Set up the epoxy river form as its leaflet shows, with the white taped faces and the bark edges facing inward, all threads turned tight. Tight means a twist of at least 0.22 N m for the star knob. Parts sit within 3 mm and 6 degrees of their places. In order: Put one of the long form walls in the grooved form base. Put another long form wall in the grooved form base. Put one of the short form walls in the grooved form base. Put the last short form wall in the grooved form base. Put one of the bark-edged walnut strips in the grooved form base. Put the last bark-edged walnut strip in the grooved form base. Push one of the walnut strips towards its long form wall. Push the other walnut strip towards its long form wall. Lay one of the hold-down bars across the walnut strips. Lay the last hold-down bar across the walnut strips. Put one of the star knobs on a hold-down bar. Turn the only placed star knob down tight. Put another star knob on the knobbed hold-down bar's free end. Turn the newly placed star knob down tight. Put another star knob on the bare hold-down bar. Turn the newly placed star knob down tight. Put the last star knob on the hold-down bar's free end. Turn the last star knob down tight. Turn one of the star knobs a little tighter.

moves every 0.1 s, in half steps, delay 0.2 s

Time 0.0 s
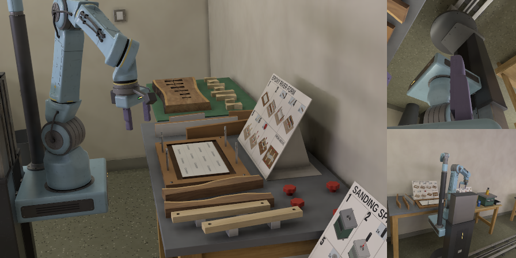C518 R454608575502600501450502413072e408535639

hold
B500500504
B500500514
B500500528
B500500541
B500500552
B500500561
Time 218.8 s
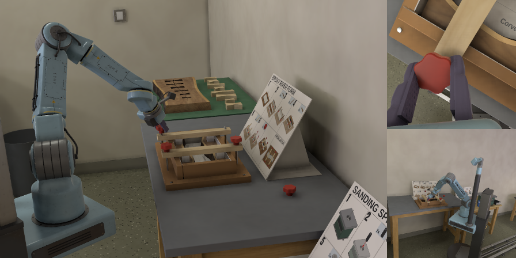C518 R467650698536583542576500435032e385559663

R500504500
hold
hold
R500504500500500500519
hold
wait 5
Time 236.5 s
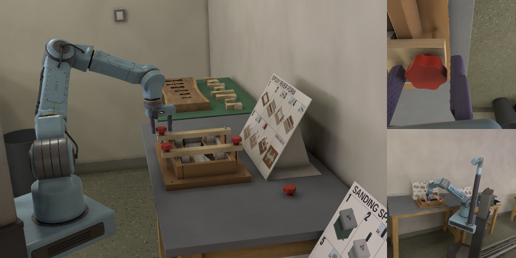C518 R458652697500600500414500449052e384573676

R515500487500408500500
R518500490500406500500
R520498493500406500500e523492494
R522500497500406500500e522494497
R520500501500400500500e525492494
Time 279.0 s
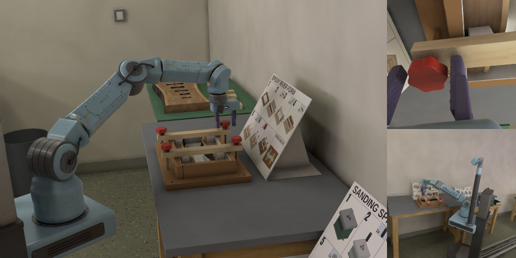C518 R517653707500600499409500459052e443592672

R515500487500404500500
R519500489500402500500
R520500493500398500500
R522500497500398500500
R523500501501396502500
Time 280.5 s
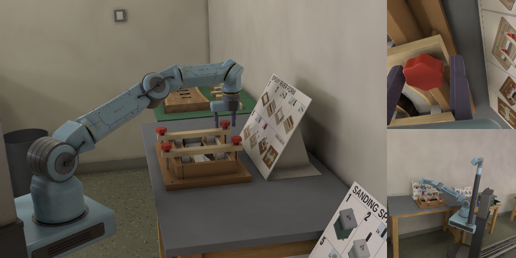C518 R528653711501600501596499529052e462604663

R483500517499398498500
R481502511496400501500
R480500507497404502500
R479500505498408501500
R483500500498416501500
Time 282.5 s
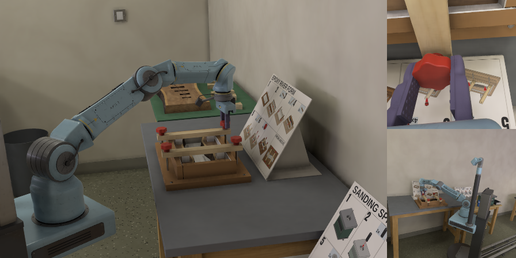C518 R521653713499600500472500596033e455598666

R515500494500592500500
R514500492500596500500
R515500490500598500500
R514500488500600500500
R511500485500602500500
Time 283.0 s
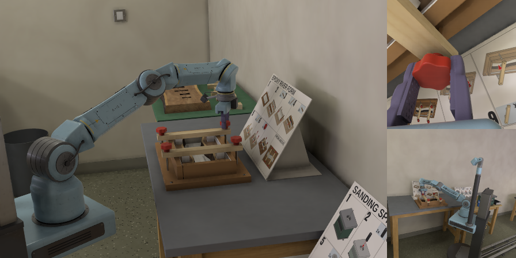C518 R524653713499600500547500588033e458602665

R508500484500606500500
R507500483500608500500
R503500480498610501500
R501500480498610501500
R497500482500610500500
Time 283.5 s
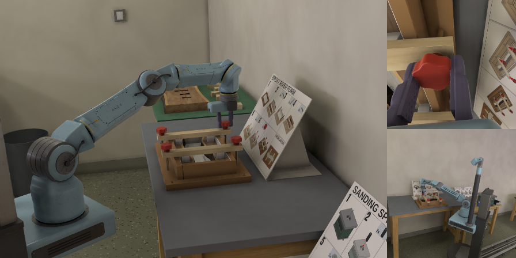C518 R526653710499600501600500510033e458600665

R494500485500612500500
R492500486498612501500
R489500488500610500500
R489500491500610500500
R488500494500608500500
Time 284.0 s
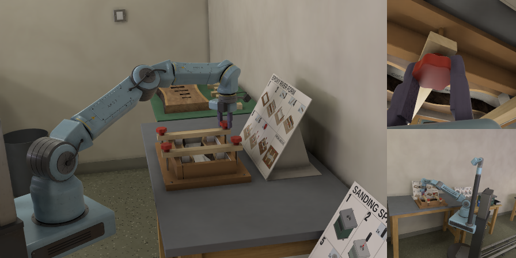C518 R524653706500600501559500420033e452596668

R488500496500604500500
R488500501500604500500
R490500502500602500500
R491500504500600500500
R492500506500598500500
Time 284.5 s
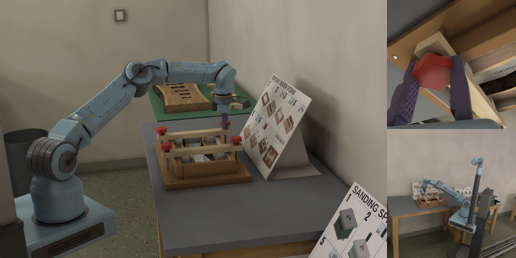C518 R521653706500600500465500406033e447594671

R495500506500596500500
R497500510500594500500
R499500508500594500500
R501500509500594500500
R504500509500592500500
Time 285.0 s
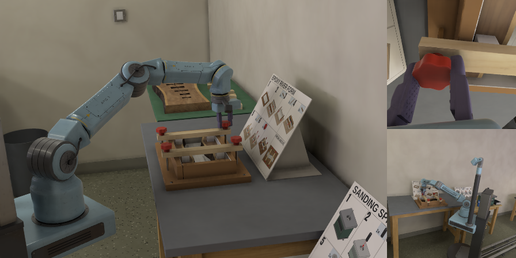C518 R518653708500600500405500469033e445595673

R503500505500562500500
R504500499500526500500
hold
hold
R502500496500500500519
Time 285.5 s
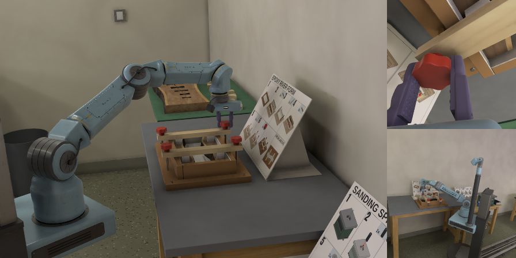C518 R518653711500600500403500522033e446597673

hold
hold
hold
hold
hold
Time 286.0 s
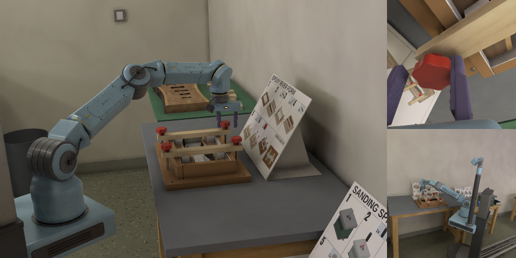C518 R518653710500600500403500522052e446597673

R499500496500494500500
R492500496500480500500
R488500494500460500500
R492500489500436500500
R498498484500420500500e495480493
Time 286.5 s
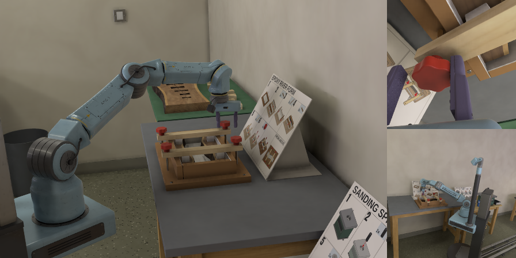C518 R517653709500600500400500506052e444595673

R505500482500412500500e504476485
R507500483500408500500e508482484
R512500482500406500500
R514500485500406500500
R516500488500402500500
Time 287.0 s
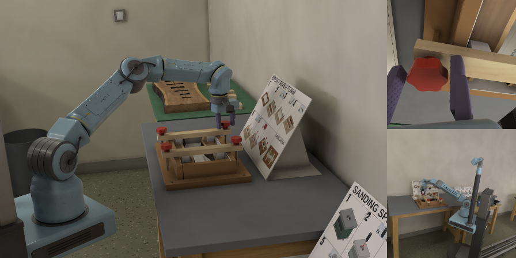C518 R518653705500600500428500431052e445591670

R520498491500400500500
R521500495500398500500
R523500498500394500500
R522500504500392500500
R523500508500390500500
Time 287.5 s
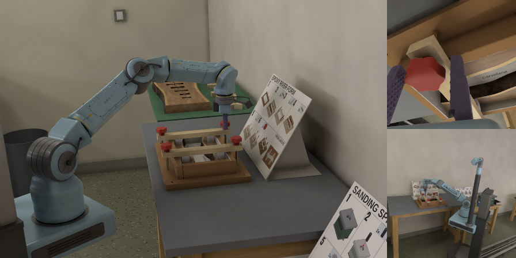C518 R523653703500600500516500401052e451592667

R519502513501386502500
R517500517501384502500
R512500521500384500500
R507500524502384499500
R503502525502390499500
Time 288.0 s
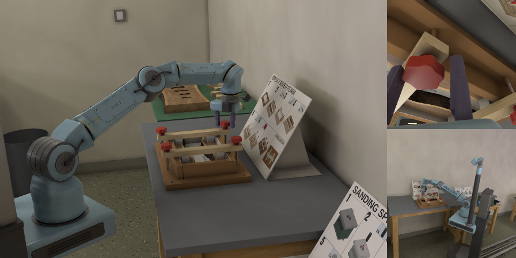C518 R528653707500600500595500469052e460599663

R499500523500392497500
R492500520500396497500
R488498521500396497500
R485500518499398498500
R483502514497398500500
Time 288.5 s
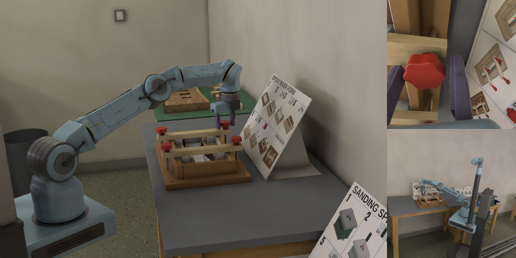C518 R527653713501600502576498565052e462604663

R480500509498402501500
R481500504498406501500
R483500500498412501500
R485500493498430501500
R492498486499450498500e489466498
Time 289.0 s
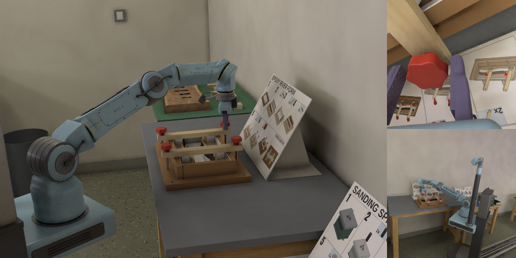C518 R522653715499600500494500600052e458600665

R496500488499472498500
R500500493
hold
hold
R502500496498502501460
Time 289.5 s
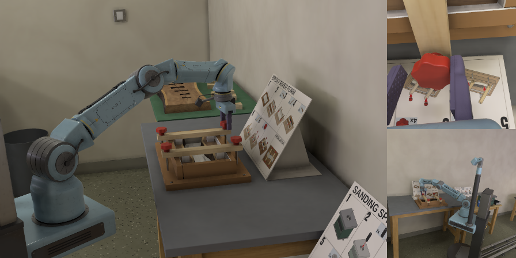C518 R521653714500600500470500595052e456596664

R502500496498502501460
R502500496500502500460
R502500496500502500460
hold
hold
R505500497500520500500
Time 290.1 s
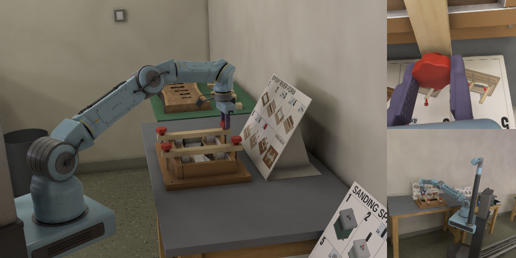C518 R521653714499600500470500595033e456596664

R511500495500558500500
R515500494500586500500
R516500491500598500500
R515500490500598500500
R514500488500598500500
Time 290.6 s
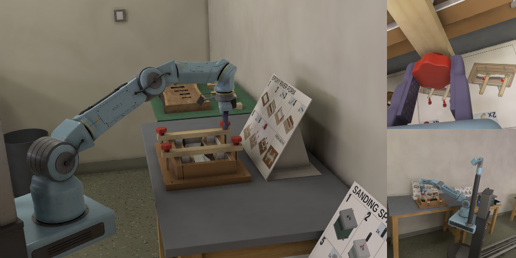C518 R523653714499600500515500599033e458599664

R512500486500600500500
R510500483500602500500
R509500481498608501500
R506500481498610501500
R503500480498610501500
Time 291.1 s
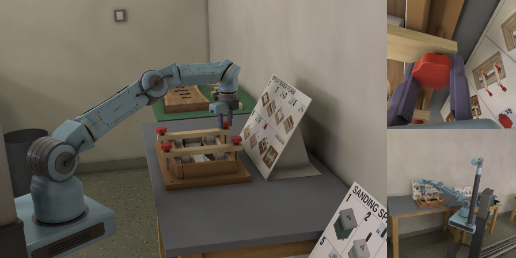C518 R526653711499600501589500545033e459600664

R501500480500610500500
R497500482500612500500
R495500482500612500500
R492500486500612500500
R491500487500610500500
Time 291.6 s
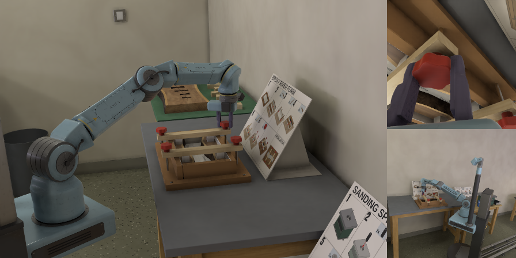C518 R525653707500600501584500446033e455596666

R490500490500610500500
R490500492500610500500
R489500495500606500500
R492500499500604500500
R491500501500604500500
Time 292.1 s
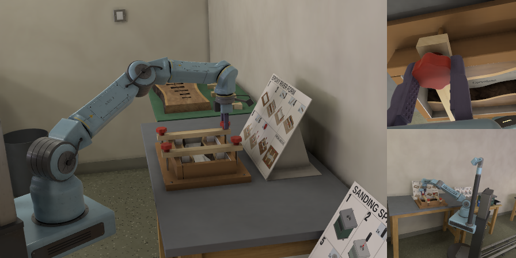C518 R522653705500600500499500400033e449593669

R494500502500602500500
R495500503500598500500e487516516
R496500505500598500500
R499500506500598500500
R502500506500594500500
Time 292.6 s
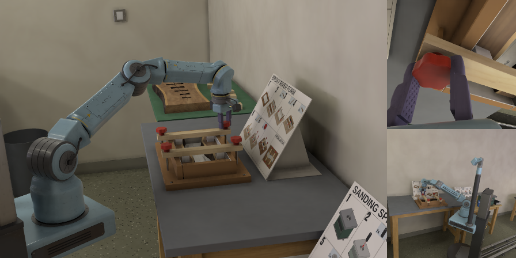C518 R519653707500600500420500440033e445595672

R505500507500596500500
R505500507500590500500
R506500501500558500500
hold
hold
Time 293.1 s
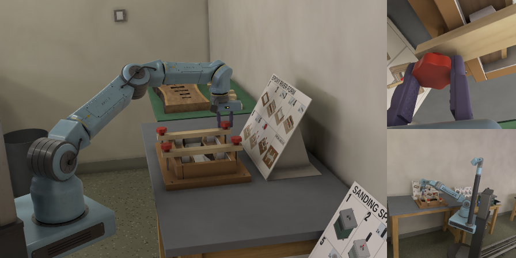C518 R518653710500600500402500518033e446597673

hold
R504500492498504501519
hold
hold
R505500494
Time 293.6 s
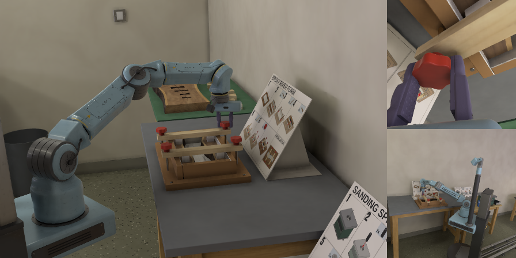C518 R518653711500600500402500522039e446597673

hold
hold
R500500493499494498500
R491500491499478498500
R489500491500456500500
R495500489500432500500
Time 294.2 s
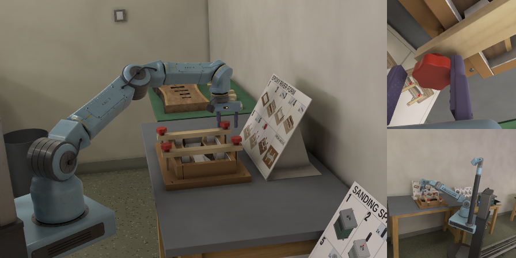C518 R518653710500600499402500517052e444596673

R500500483500418500500
R505500482500414500500
R508500484500412500500e510480483
R511500485500410500500
R514498485500406500500
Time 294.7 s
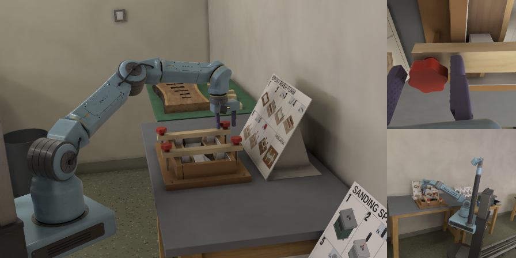C518 R517653706500600499413500450052e444592672

R516500488500402500500
R520500491500400500500
R523500494500398500500
R523500501501396502500
R522500504501394502500
